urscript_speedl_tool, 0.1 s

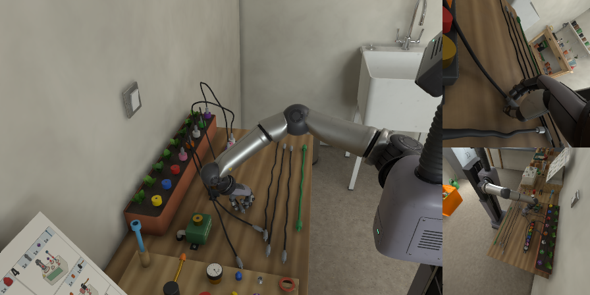R 29 795 831, 1 100 -2, 92 0 38, 21, tips 12 22 104, 20 56 105, 5 56 105, -8 34 55. Base. Camera 808, -3 56 83, 100 5 0

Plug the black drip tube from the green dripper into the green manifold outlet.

speedl(in_tool([0.000, 0.000, 0.000, 0.00, 0.00, 0.00]), a=5)
rq_move(217)
set_thumb([0.000, 0.000, 0.000])
set_index([0.000, 0.000, 0.000])
set_middle([0.000, 0.000, 0.000])
set_ring([0.000, 0.000, 0.000])
set_base([0.000, 0.000, 0.00])
